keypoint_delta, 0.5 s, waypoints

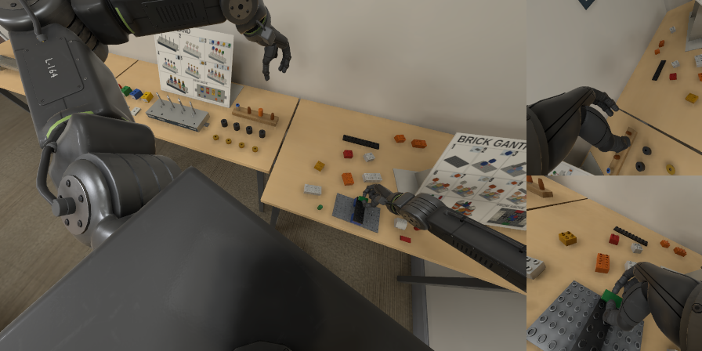R 358 596 227, -34 94 2, 36 11 93, 5, tips 14 26 91, 16 50 91, 5 38 56, -8 35 49, -18 35 45. L 33 291 486, 0 100 0, -74 0 -67, 45, tips 12 -10 104, 20 -68 105, 5 -68 105, -8 -34 55, -18 -33 50. Base. Camera 1416, 0 88 48, 100 0 0

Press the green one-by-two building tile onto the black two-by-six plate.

R497503501505501507501500497t500504499i500497498m500500500r500500499l500500500 L500500500497500497503500503t500500500i500500500m500500500l501500500 B500500500
